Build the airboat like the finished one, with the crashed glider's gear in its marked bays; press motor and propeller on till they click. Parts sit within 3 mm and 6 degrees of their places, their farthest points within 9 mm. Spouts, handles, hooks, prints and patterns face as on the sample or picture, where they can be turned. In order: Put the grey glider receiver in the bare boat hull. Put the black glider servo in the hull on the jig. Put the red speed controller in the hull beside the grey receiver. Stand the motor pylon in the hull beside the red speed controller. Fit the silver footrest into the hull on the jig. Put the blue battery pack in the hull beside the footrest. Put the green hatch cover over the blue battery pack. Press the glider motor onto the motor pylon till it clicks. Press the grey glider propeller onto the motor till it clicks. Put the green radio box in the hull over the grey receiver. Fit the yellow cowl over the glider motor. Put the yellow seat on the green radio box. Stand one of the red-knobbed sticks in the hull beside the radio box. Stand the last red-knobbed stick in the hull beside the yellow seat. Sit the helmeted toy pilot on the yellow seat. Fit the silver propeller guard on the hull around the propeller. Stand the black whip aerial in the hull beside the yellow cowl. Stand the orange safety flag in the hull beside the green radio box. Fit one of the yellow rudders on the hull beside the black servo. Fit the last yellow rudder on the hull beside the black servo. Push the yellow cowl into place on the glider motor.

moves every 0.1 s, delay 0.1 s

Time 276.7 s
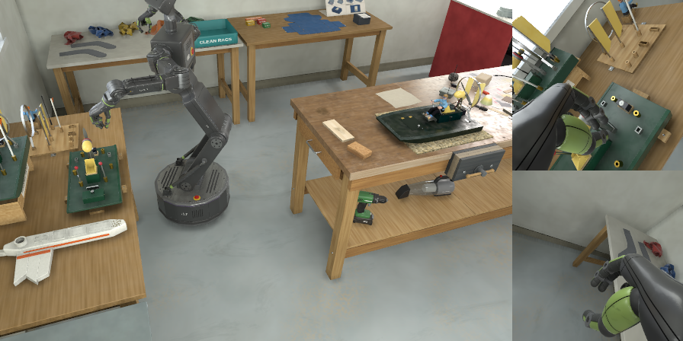C539 R316748942499600495401500517037t515521624i524573625m507573625r490540566l479539560e398746931 L333747647499600501599501485006t515463625i524443626m506443625r490460566l479461560e418707680

R484516553500537501500e492489505 L482490561501522500500
R483516553500537501500e489485506 L481491561501522500500
R484514549501534501500 L482492555501521500500
R487511541501527501500 L485493544501517500500
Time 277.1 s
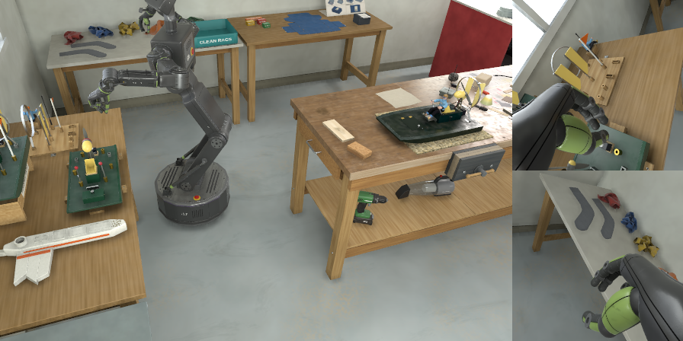C539 R309757968497600495428501570038t515520624i524573625m507573625r490541566l479539560e394738934 L325743677500600501587500451006t515463625i524443626m506443625r490460566l479461560e414708678

R489509534501521501500 L487494536501514500500
R492508531501519501500 L487494536500513500500
R494507530501518501500 L484491545500516500500
R493506526501515501500 L482489554501519500500
